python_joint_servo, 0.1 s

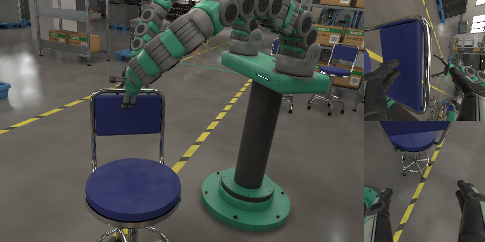R joints -17 19 22 22 32 9 -38, 695 -68 685, 25 53 -81, 96 -27 11, 126, tips 0 -75 146, 12 74 147, -12 74 147. L joints 18 25 2 11 54 28 50, 783 203 793, 12 -83 -55, -6 -56 83, 101, tips 0 59 146, 12 -59 147, -12 -58 147. Camera 956 1223 1122, -34 -85 -39, -94 33 9
right.servo_j([-0.296, 0.333, 0.382, 0.391, 0.562, 0.157, -0.656])
right.gripper.move(0.126)
right.move_thumb(0.000, -0.075, 0.146)
right.move_index(0.012, 0.074, 0.147)
right.move_middle(-0.012, 0.074, 0.147)
left.servo_j([0.322, 0.442, 0.037, 0.189, 0.934, 0.493, 0.874])
left.gripper.move(0.101)
left.move_thumb(0.000, 0.059, 0.146)
left.move_index(0.012, -0.059, 0.147)
left.move_middle(-0.012, -0.058, 0.147)

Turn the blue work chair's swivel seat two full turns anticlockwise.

left.servo_j([0.306, 0.439, 0.042, 0.202, 0.960, 0.471, 0.865])
left.gripper.move(0.100)
left.move_thumb(0.000, 0.057, 0.146)
left.move_index(0.012, -0.058, 0.147)
